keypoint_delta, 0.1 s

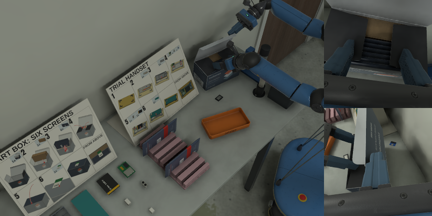R 331 1189 1367, -75 46 -47, -54 0 84, 0. L 291 1266 1253, -38 67 64, 86 0 52, 80. Base. Camera 1390, 0 79 61, 100 0 0

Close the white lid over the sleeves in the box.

R498498476523521490515520495 L501498497501501501501501501 B500500500
